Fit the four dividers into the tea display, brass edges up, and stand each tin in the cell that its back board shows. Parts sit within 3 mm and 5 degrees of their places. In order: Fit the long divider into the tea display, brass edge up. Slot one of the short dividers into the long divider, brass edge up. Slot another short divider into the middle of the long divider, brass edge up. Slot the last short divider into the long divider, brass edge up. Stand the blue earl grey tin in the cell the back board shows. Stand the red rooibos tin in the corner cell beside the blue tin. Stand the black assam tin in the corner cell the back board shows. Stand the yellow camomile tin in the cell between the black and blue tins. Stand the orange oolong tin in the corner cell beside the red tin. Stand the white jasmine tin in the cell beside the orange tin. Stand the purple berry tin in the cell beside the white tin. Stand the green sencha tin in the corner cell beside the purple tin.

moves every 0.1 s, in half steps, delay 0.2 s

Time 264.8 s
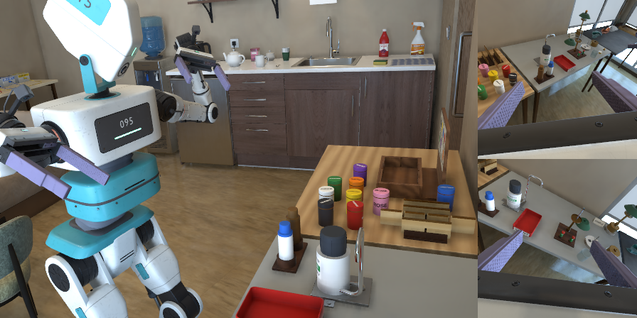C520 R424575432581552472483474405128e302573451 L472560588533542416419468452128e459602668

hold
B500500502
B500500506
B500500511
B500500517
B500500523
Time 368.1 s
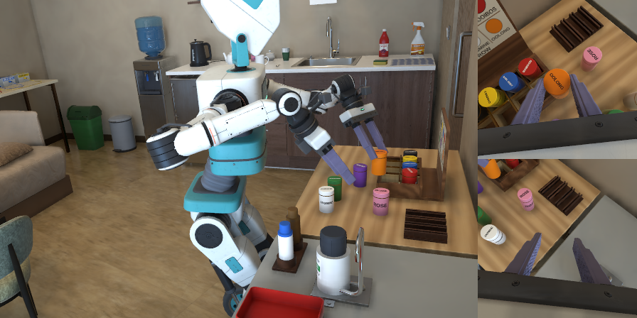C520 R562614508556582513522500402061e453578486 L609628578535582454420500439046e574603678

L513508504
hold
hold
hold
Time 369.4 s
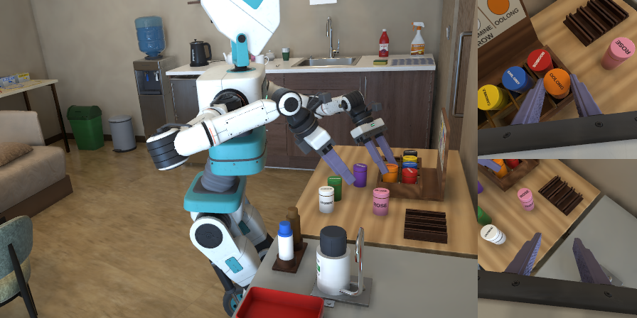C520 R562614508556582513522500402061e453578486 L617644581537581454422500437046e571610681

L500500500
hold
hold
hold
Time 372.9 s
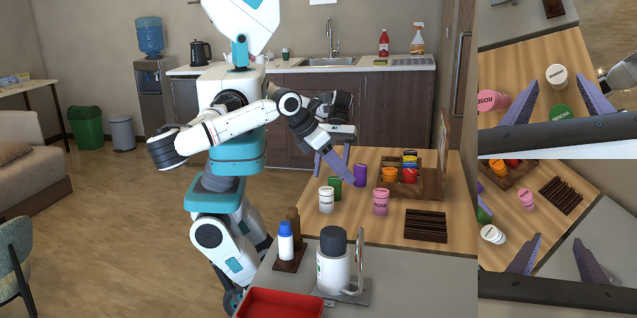C520 R562614508556582513522500402061e453578486 L561639564473582449412500547071e571609669

L487540475
L492524487
hold
hold
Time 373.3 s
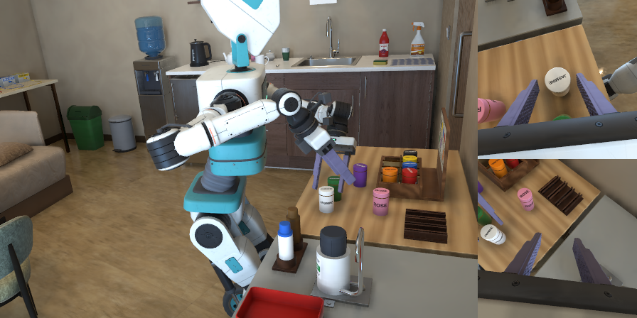C520 R562614508556582513522500402061e453578486 L559648558473582449412500547071e569613665

hold
L500500500499500502465
hold
hold
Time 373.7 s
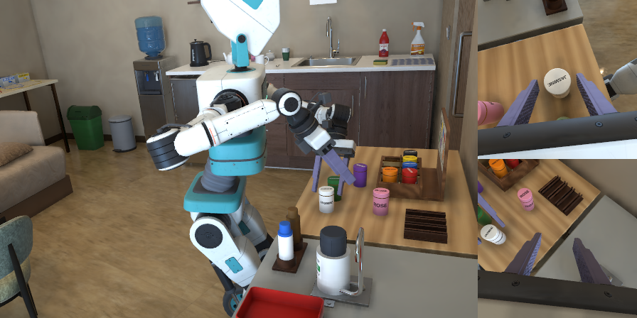C520 R562614508556582513522500402061e453578486 L559649558473582449411500547071e568613665

hold
hold
hold
L500494500502498501490
L499472504502496501500
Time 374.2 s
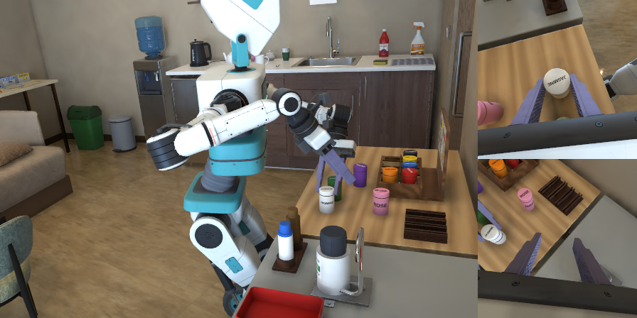C520 R562614508556582513522500402061e453578486 L559649558473581449411500546046e568613665

L499446510500492500500
L503426524500484500500
L508414534500480500500e515472526
L518414541500478500500e514472528
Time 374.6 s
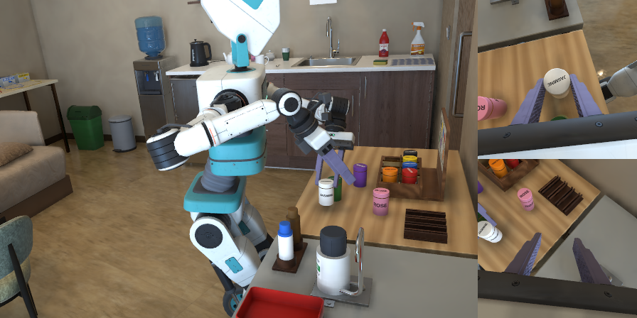C520 R562614508556582513522500402061e453578486 L559641560476582448409499542046e570611665

L530418545500476500500
L544424547500476500500
L553430550500478500500
L563440553500478500500
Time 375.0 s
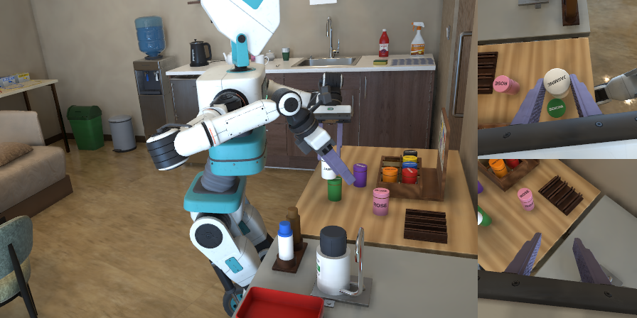C520 R562614508556582513522500402061e453578486 L564622569486582444403500524046e573604672

L569448553502476501500
L578458552500476500500
L583470551500476500500
L587482550500476500500
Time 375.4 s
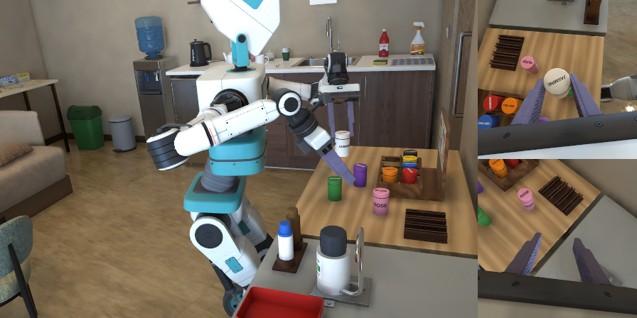C520 R562614508556582513522500402061e453578486 L578609581496582443400500507046e576596681

L592494548501476498500
L594510542501476498500
L592526535500476500500
L587546525500476500500
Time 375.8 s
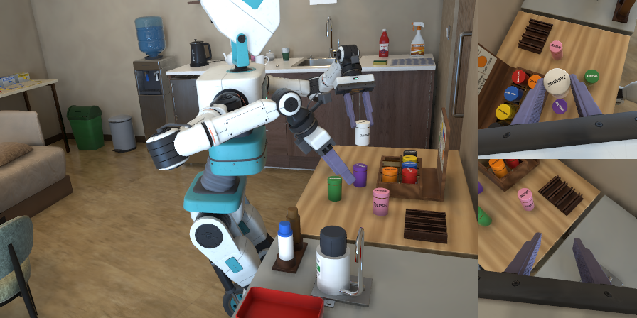C520 R562614508556582513522500402061e453578486 L598606592507582443401500489046e575593690

L577560516501476498500
L562574503501478498500
L548578494501478498500
L531566489500482500500
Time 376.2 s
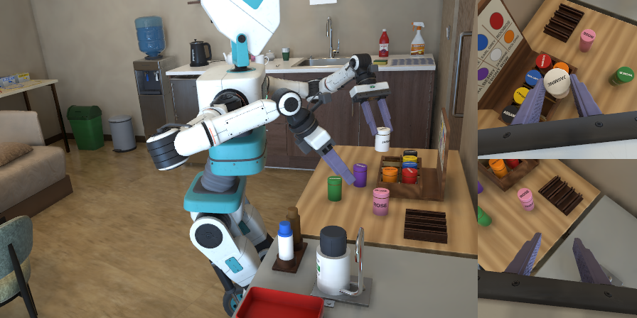C520 R562614508556582513522500402061e453578486 L616617597516582445404500471046e574596693

L516548488500488500500
L506526494
hold
hold
